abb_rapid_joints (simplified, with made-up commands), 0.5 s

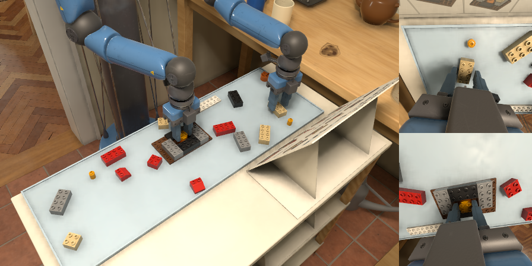R joints -19 0 94 0 -94 19, 418 -97 49, 0 0 -100, 1 -100 0, 31. L joints 2 10 80 0 -90 -14, 498 234 41, 0 0 -100, -20 -98 0, 41. Torso joints 784. Base. Camera 974 -502 804, -51 44 -74, 63 78 3
T_ROB_R: MoveAbsJ [-19.3,0.3,93.8,0.0,-94.0,18.9], v10, fine, tool0;
T_ROB_R: g_MoveTo 30.5;
T_ROB_L: MoveAbsJ [2.5,10.5,79.9,-0.2,-90.4,-13.8], v10, fine, tool0;
T_ROB_L: g_MoveTo 40.6;
Set_torso [784.4];
Set_base [0.0,0.0,0.0];

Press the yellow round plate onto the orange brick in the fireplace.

T_ROB_R: MoveAbsJ [-19.6,-0.1,94.4,-0.1,-94.1,19.2], v10, fine, tool0;
T_ROB_R: g_MoveTo 45.5;
T_ROB_L: MoveAbsJ [2.5,10.5,77.8,-0.1,-88.3,-13.9], v30, fine, tool0;
T_ROB_L: g_MoveTo 0.6;
Set_base [0.0,0.1,0.0];
